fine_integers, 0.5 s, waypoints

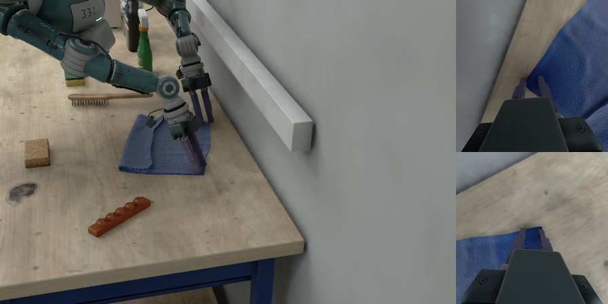R 497 -25 17, 40 7 -91, 18 -98 0, 27. L 370 215 17, 39 -14 -91, -34 -94 0, 25. Camera 1242 -1238 848, -42 77 -48, 87 49 3
49720,-2538,1745,-30270,-2779,-6413,2686,37050,21465,1700,29583,-5127,6339,2471

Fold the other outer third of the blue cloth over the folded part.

49392,-1724,1533,-30272,-2788,-6399,0,36638,20668,1494,29593,-5129,6311,0
